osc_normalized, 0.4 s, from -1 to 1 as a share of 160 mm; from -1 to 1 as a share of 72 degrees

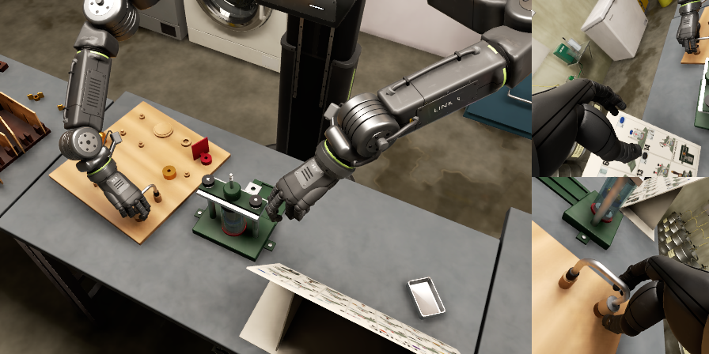R 569 -176 55, 0 0 -100, 17 98 0, 34, tips 13 16 104, 20 63 106, 5 63 105, -8 34 55, -18 33 50. L 559 204 321, 0 0 -100, -76 65 0, 50, tips 12 -8 104, 20 -70 106, 5 -71 105, -8 -34 56, -18 -33 50. Base. Camera 964 340 985, -53 -25 -81, -45 89 2

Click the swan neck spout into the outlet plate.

[0.000, 0.002, -0.024, 0.000, 0.000, 0.000, 0.18, 0.000, 0.010, 0.000, 0.000, -0.008, 0.003, 0.000, -0.007, 0.000, 0.000, 0.000, 0.000, 0.000, 0.000, 0.000, 0.000, 0.000, 0.000, 0.000, 0.000, 0.000, -0.23, 0.000, 0.000, 0.000, 0.000, 0.000, 0.000, 0.000, 0.000, 0.000, 0.000, 0.000, 0.000, 0.000, 0.000, 0.000, 0.000, 0.000, 0.000]
